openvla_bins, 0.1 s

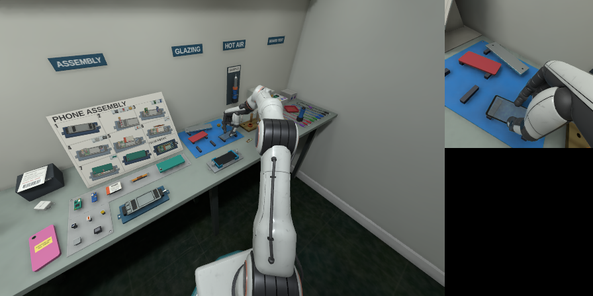R 34 -97 954, -21 85 48, -66 -48 57, 13, tips 21 42 177, 22 89 178, 10 62 94, -14 58 84, -31 59 75. Camera 581, 0 -76 -65

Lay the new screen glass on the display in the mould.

127 123 121 128 128 128 0 128 128 128 127 130 128 128 129 127 128 128 128 128 128 127
